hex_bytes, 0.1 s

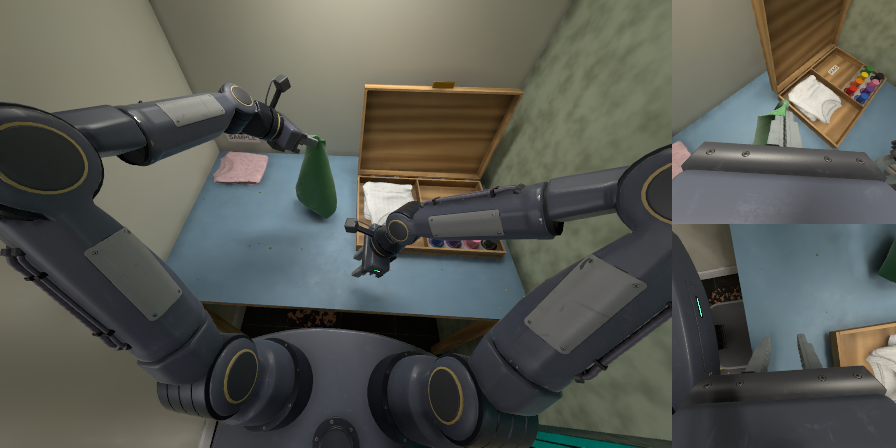R 57 597 286, -37 93 5, 14 0 99, 38. L -63 414 550, 60 66 45, 60 0 -80, 2. Base. Head 5 55. Camera 708, 0 82 57, 100 0 0

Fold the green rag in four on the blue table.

800800800800800800A847758177F08017D87FFFD7800800800800800
